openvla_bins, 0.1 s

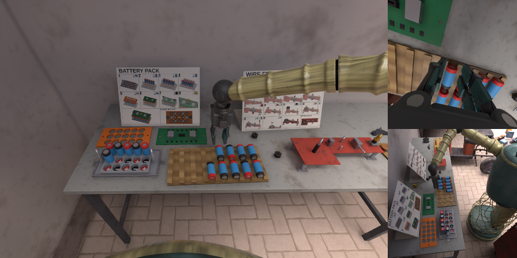R 113 40 816, 1 76 65, 100 -4 3, 36. Base. Camera 665, 0 -73 -69

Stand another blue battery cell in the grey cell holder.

128 130 130 128 128 128 82 128 128 128
